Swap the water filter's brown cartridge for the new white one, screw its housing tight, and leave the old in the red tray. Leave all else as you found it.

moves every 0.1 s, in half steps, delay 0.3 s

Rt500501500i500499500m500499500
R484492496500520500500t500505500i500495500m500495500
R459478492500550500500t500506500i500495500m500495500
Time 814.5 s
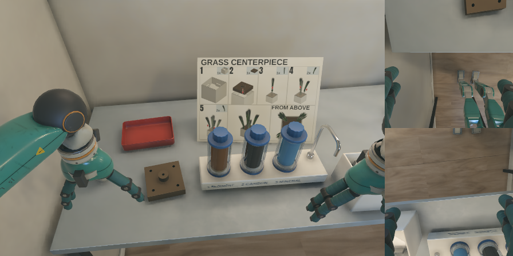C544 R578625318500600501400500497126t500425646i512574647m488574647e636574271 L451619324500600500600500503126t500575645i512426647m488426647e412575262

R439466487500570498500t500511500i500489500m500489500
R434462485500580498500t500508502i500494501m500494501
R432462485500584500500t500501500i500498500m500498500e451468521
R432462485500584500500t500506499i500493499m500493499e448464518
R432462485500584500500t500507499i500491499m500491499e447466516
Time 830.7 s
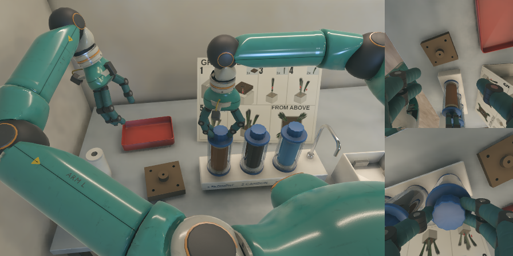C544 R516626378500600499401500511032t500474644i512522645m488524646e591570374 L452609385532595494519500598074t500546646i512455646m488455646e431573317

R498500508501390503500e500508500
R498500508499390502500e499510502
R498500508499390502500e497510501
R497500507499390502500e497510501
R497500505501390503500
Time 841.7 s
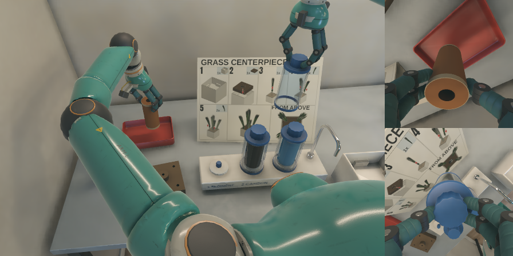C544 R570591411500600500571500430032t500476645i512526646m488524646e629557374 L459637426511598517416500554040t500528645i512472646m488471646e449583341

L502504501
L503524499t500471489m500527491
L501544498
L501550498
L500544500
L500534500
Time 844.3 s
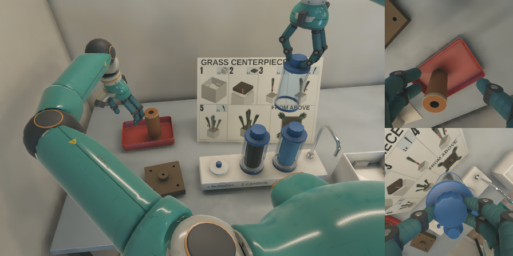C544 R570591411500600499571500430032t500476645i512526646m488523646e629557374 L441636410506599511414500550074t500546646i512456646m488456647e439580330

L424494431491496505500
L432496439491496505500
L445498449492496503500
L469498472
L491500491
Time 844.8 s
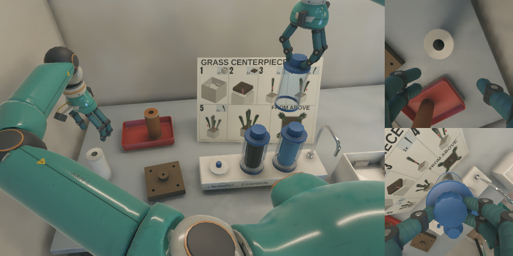C544 R570590411500600500571500430032t500476645i512526646m488523646e629557374 L420634390501600503411500546074t500546646i512456646m488456647e430577315

hold
L500500500
L503502499
L519518489
L533536478499500502500
L533550478
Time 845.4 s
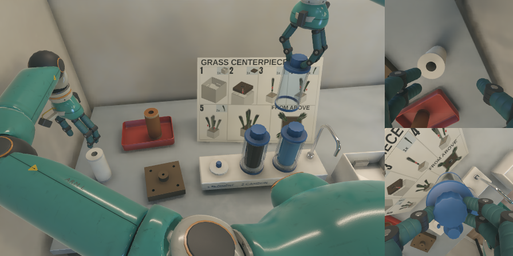C544 R570591411500600500571500430032t500476645i512526646m488523646e629557374 L415634385501600500411500545074t500546646i512456646m488456647e428576311

L525556485
L513558491
L504550497t500496500i500504500m500504500
L500530500t500488500i500512500m500512500
L500510500500498500500i500512500m500512500
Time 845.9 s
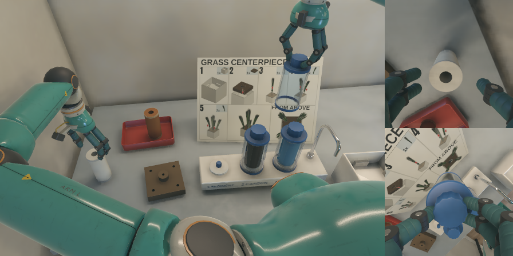C544 R570590411500600500571500430032t500476645i512526646m488523646e629557374 L421644381499600500411499545074t500546646i512456646m488456647e426578307

Lt500488500i500512500m500512500
L500500500500500500500t500488500i500512500m500512500
Lt500497499i500502500m500502500
Lt500487496i500509498m500510498
Lt500476491i500517495m500518494
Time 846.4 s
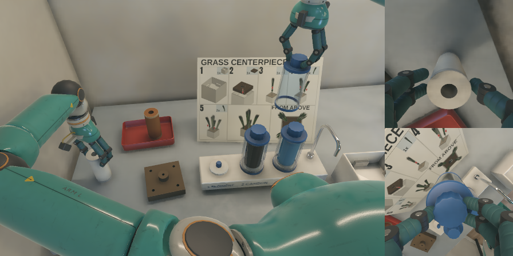C544 R570590411500600500571500430032t500476645i512526646m488523646e629557373 L422651380499600500410500544051t500535646i512467646m488467647e426581307

Lt500469488i500523493m500525492
L503494499500502500500i500523493
L507468499t500470488i500524492m500525492
L518442500500504500500m500526492
R501498498 L546436502500508500500e504470495
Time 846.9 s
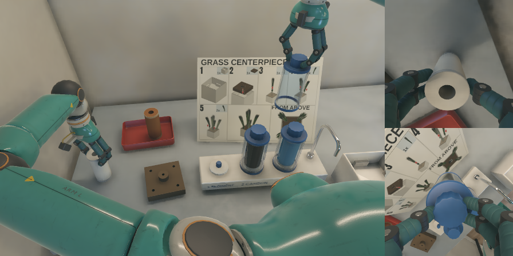C544 R570591411500600500571500430032t500476645i512526646m488523646e629557374 L422651381499600500411500545040t500529645i512472646m488471646e426581307

L575444500500512500500e505474503
L589454498498512499500e506480505
L596464499498512499500e507484512
L598472500500512500500e509486518
L600478499499512497500
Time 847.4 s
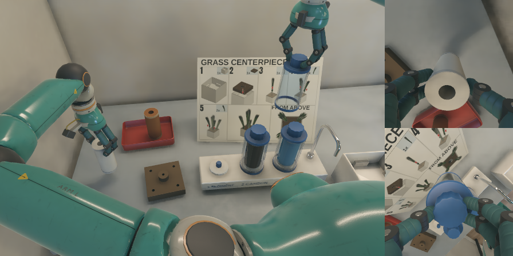C544 R570590411500600500571500430032t500476645i512526646m488523646e629557373 L432638380499600500414499550040t500528645i512472646m488471646e426575306

L602478500499510497500
L601484497498510499500
L601486497500512500500
L600488499501512498500
L602490500499512497500
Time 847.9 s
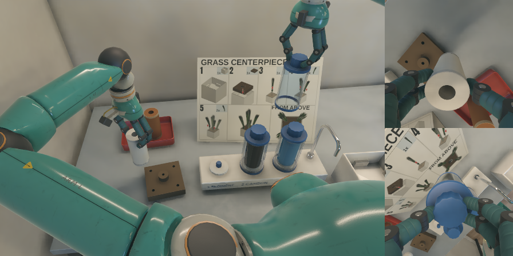C544 R570590411500600500571500430032t500476645i512526646m488523646e629557374 L459631380499600500420500559040t500528645i512473646m488471646e429572312

L603490498498512499500e537490553
L603494498500512500500e540490555
L603498498500512500500e546494557
L601504497498512499500e549498559
L596502499501510498500
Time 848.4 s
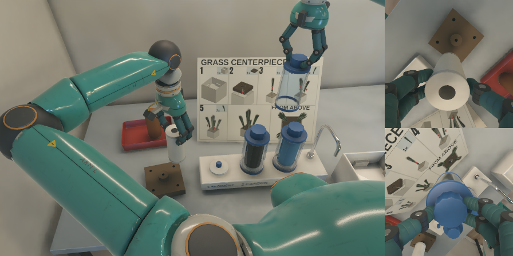C544 R570590411500600500571500430032t500476645i512526646m488523646e629557374 L487628379499600499427500568040t500528645i512473646m488471646e437570325

L576514499501508498500
L552520498500506500500
L525514499500504500500
L506504501
hold
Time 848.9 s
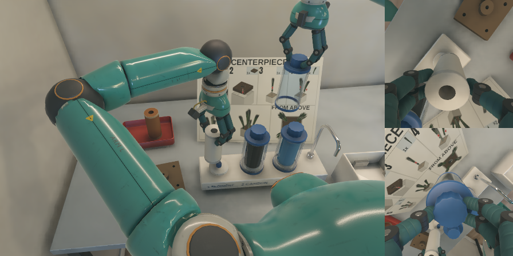C544 R570590411500600500571500430032t500476645i512526646m488523646e629557374 L513629379499600500434500575039t500528645i512473646m488471646e450570339

L500500500
L500502500
L501508498
L502516496
L502522496
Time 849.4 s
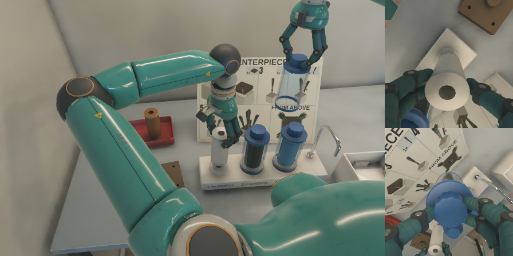C544 R570590411500600500571500430032t500476645i512526646m488523646e629557374 L516631379499600500435500576039t500528645i512473646m488471646e452571341

L501524498
L500524500
L500524500
hold
L501504498
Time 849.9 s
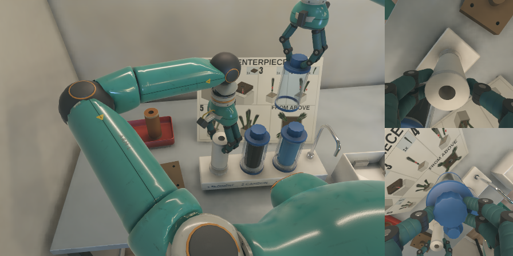C544 R570590411500600500571500430032t500476645i512526646m488523646e629557374 L517636378499600500435500576039t500528645i512473646m488471646e452573342

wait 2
Lt500485496i500512497m500513497
Lt500499500i500501500m500501500
Lt500501500i500499500m500499500
L500500500t500502500i500497500m500497500
L498472499t500502500i500496500m500496500
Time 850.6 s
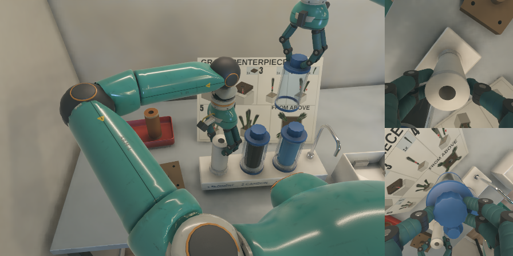C544 R570591411500600499571500430032t500476645i512526646m488523646e629557374 L517638378499600500435499576040t500529645i512473646m488471646e452574342

R494496499 L496438500t500507500i500491500m500492500
R468484493500498500500 L483426499t500514500i500485500m500486500
R438474486500494500500 L462434495
R415468477500490500500 L433452492
R407468471500490500500 L410470488m500497500
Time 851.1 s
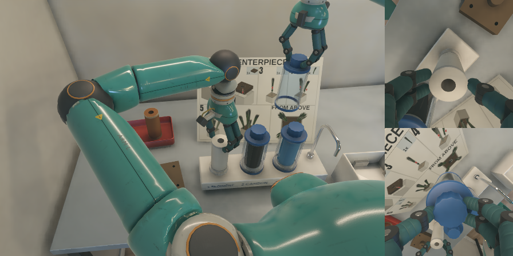C544 R569590411500600500571500430032t500476645i512526646m488523646e629557374 L516632378499600500435500576049t500534645i512468646m488467646e452571341

R408468465500490500500e416476482 L402488487
R412470458501490498500e417474474 L402498487500500500500
R415476451502490501500e426478474 L402504487
R417484447502490501500 L402510487500500500500
R419492442500490500500 L402514487
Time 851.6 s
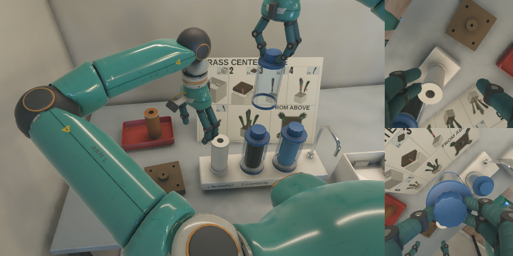C544 R547582405500600499576500436032t500476645i512526646m488523646e608552372 L497620376499600500435500576073t500546645i512456646m488455647e440567328

R425502435500490500500 L401514488500500500500
R434522435500490500500 L401516488
R445544438499492502500 L406518488
R464562459499492502500e493522510 L417518489
R484562479500494500500e504522515 L431516491
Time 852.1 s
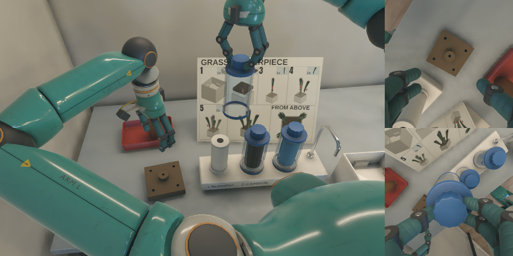C544 R525579389500600500582500443032t500476645i512526646m488523646e589549365 L470623373500600500436500576074t500546645i512455646m488455647e429570310

R496538494e506516512 L461510494e496496480
R500512500499498502500e502506505
hold
hold
R500502500
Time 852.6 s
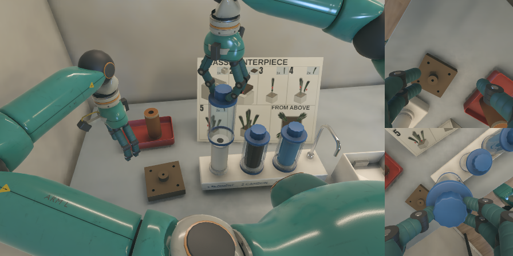C544 R516593380500600500586500448032t500476645i512526646m488523646e586555367 L450628370501600499436501577074t500546645i512455646m488455647e425571299

Ri500473488m500478492
R500512500
R499532497500498500500
R499556497500494500500
R498576499500492500500
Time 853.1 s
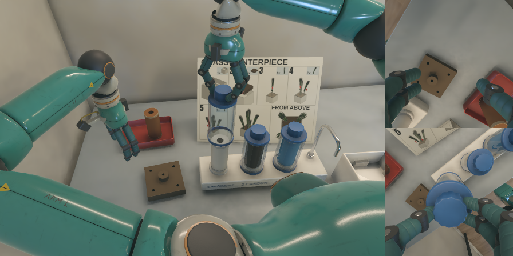C544 R516593380500600500586500449032t500476645i512526646m488523646e587555367 L450627370500600500436500576074t500546645i512455646m488455647e425570299

R500584500500492500500e508540520
R501586498500490500500e509538518
R501576498500492500500e507536514
R500562500500494500500e503532512
R502540501
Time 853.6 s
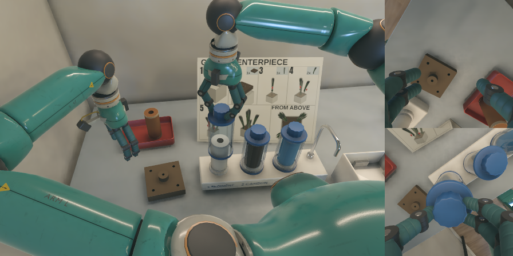C544 R516610379500600500589500454032t500475645i512525645m488523646e589563371 L450627370500600500436500576074t500546645i512455646m488455647e425570299

R504528500
R503516499 L500498500
hold
R499510502
R499510502
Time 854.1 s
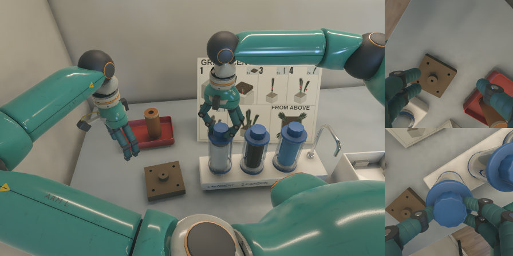C544 R516624379500600500591500458032t500475645i512525645m488523646e591571374 L450627370500600500436500576074t500546645i512455646m488455647e425570299

hold
R500506500
R500500500
R498498499
R495498496
R496498494
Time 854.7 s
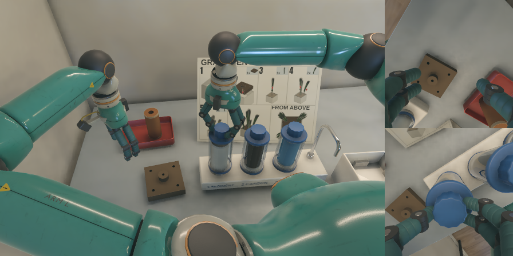C544 R516624379499600500591501458032t500475645i512525645m488523646e591571374 L450627370500600499436500576074t500546645i512455646m488455647e425570299

hold
R500498500
Rt500529488i500474490m500479493
hold
R498500499
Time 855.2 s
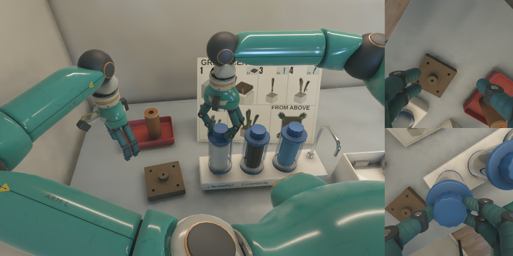C544 R516624379500600500591500458032t500475645i512525645m488523646e590571374 L450627370500600500436500576074t500546645i512455646m488455647e425570299

R495500497
R495504497
R496508498
R500510500
hold
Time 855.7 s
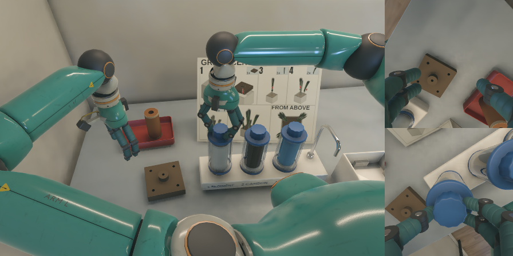C544 R515624378500600500591500458032t500475645i512525645m488523646e590571374 L450627370500600500436500576074t500546645i512455646m488455647e425570299

hold
hold
R503502504
R505502507500506500500
R505504509501542498500
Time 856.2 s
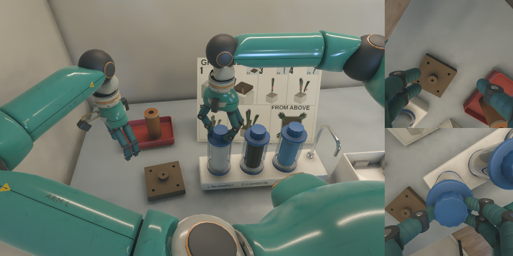C544 R515625378500600500591500458031t500476645i512527645m488523646e590571374 L450627370500600500436500576074t500546645i512455646m488455647e425570299

R505504507501582498500e504488497
R505504507501600498500e504484497
R506504505501604498500e502486496
R506504505501606498500e502488496
R505504503501606498500e500486496
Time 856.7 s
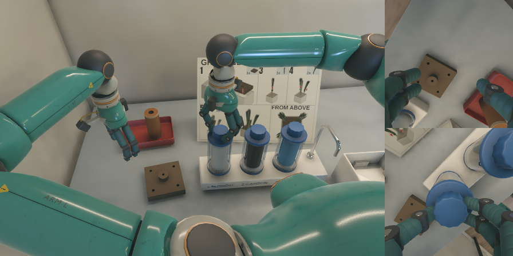C544 R515625379499600500573500432032t500476645i512526645m488523646e590570374 L450627370500600500436500576074t500546645i512455646m488455647e425570299

R505504503499604497500
R506504501499604497500
R504504500501604498500e498482495
R503504499501604498500
R503504499501604498500
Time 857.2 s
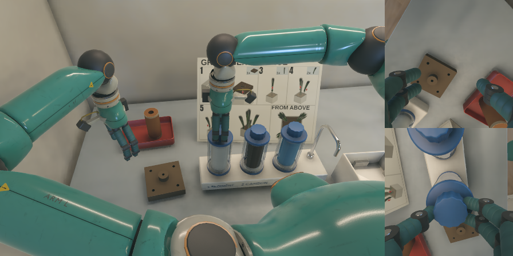C544 R515626379499600500485500401032t500476645i512526645m488523646e590567373 L450627370500600500436500576074t500546645i512455646m488455647e426570299

R501504498499604497500e495482493
R501504498499604497500
R499504497501604498500
R498504499501602498500e496482489
R498504499500604500500
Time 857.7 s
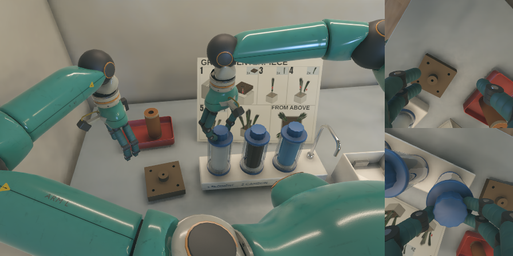C544 R516626380500600500409500458032t500476645i512526645m488523646e590562371 L450627370500600500436500576074t500546645i512455646m488455647e425570299

R496504498501604498500
R496504500501604498500e493480488
R496504500502604501500
R496504500502604501500
R495504502500604500500e490480484
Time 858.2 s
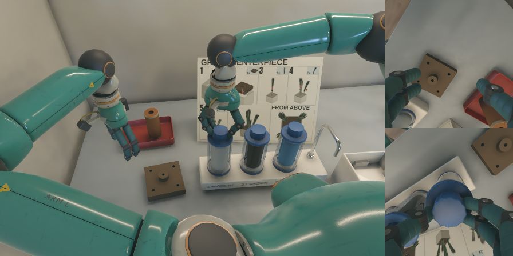C544 R517626379501600500414501551032t500475646i512525645m488522646e589557369 L450627370500600500436500576074t500546645i512455646m488455647e425570299

R495504502501604498500
R494504504503604499500
R494504504502604501500e491478482
R495504506502604501500t500530487i500476491
R495504506503604499500
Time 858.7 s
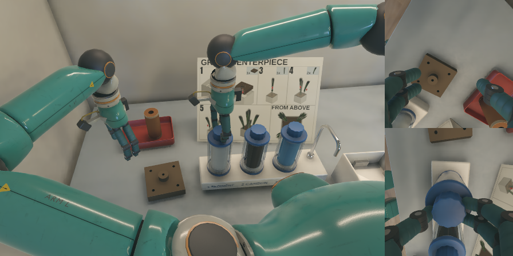C544 R517626379501600499495501600032t500474646i512524645m488522646e587551365 L450627370500600500436500576074t500546645i512455646m488455647e425570299

R495504506503604499500e484478477
R496504509503596499500t500523491i500481494m500485495e483478476
R497504510503560499500t500508498i500493499m500494499
R497504510503514499500t500499500i500501500m500501500
R497504510502458501500t500498500i500502500m500502500
